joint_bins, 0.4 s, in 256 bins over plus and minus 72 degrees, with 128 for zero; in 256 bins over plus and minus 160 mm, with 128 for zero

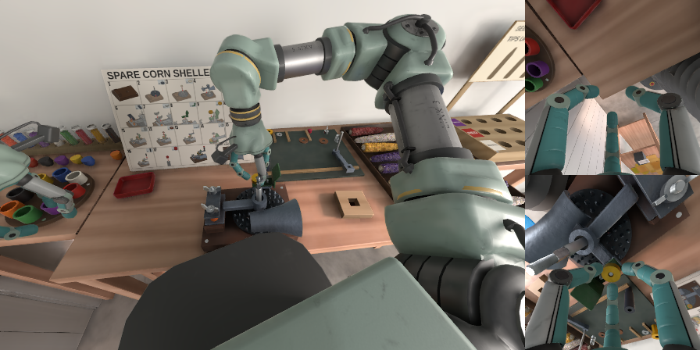R joints 114 32 -99 115 -99 109 -137, 389 -130 97, -12 -6 -99, 99 3 -12, 33, tips 0 -25 147, 21 12 147, -21 12 147. L joints 123 55 -100 118 -106 119 -83, 395 267 148, 1 0 -100, -27 -96 -1, 45, tips 0 30 146, 27 -15 147, -26 -16 146. Torso joints 193. Base. Head -22 47. Camera 99 -29 428, 63 -26 -73, -37 -93 0

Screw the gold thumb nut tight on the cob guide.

128 128 126 129 129 125 88 58 128 128 128 128 128 128 128 128 128 128 128 128 128 128 128 128 81 128 128 128 128 128 128 128 128 128 128 128 128 128 128 128
